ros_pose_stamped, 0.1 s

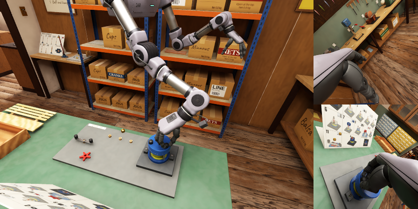R 482 -390 131, -3 -3 -100, -68 -74 4, 14, tips 14 30 125, 22 59 125, 5 59 125, -12 43 56, -28 40 51. L 531 326 354, 0 0 -100, -100 0 0, 96, tips 15 12 123, 26 -105 124, 5 -106 125, -16 -106 122, -40 -102 103. Base. Camera 679 -793 612, -45 71 -55, 83 55 4
right_pose: {position: {x: 0.4819, y: -0.3899, z: 0.1312}, orientation: {x: 0.932, y: -0.363, z: -0.009, w: 0.020}}
right_gripper: {position: 0.0142}
right_thumb: {thumb_x: 0.0140, thumb_y: 0.0300, thumb_z: 0.1249}
right_index: {index_x: 0.0215, index_y: 0.0591, index_z: 0.1249}
right_middle: {middle_x: 0.0050, middle_y: 0.0593, middle_z: 0.1247}
right_ring: {ring_x: -0.0118, ring_y: 0.0430, ring_z: 0.0555}
right_little: {little_x: -0.0278, little_y: 0.0403, little_z: 0.0507}
left_pose: {position: {x: 0.5306, y: 0.3258, z: 0.3541}, orientation: {x: -0.707, y: 0.707, z: 0.000, w: 0.000}}
left_gripper: {position: 0.0960}
left_thumb: {thumb_x: 0.0150, thumb_y: 0.0120, thumb_z: 0.1231}
left_index: {index_x: 0.0259, index_y: -0.1054, index_z: 0.1244}
left_middle: {middle_x: 0.0050, middle_y: -0.1062, middle_z: 0.1253}
left_ring: {ring_x: -0.0161, ring_y: -0.1063, ring_z: 0.1217}
left_little: {little_x: -0.0397, little_y: -0.1020, little_z: 0.1032}
base: {forward: 0.0000, left: 0.0000, turn_left: 0.000}

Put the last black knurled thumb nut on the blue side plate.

right_pose: {position: {x: 0.4818, y: -0.3899, z: 0.1312}, orientation: {x: 0.932, y: -0.363, z: -0.010, w: 0.020}}
right_gripper: {position: 0.0203}
right_thumb: {thumb_x: 0.0141, thumb_y: 0.0261, thumb_z: 0.1249}
right_index: {index_x: 0.0215, index_y: 0.0633, index_z: 0.1250}
right_middle: {middle_x: 0.0050, middle_y: 0.0635, middle_z: 0.1247}
right_ring: {ring_x: -0.0116, ring_y: 0.0422, ring_z: 0.0561}
right_little: {little_x: -0.0276, little_y: 0.0403, little_z: 0.0507}
left_pose: {position: {x: 0.5306, y: 0.3257, z: 0.3542}, orientation: {x: -0.707, y: 0.707, z: -0.001, w: 0.000}}
base: {forward: -0.0001, left: 0.0000, turn_left: 0.000}
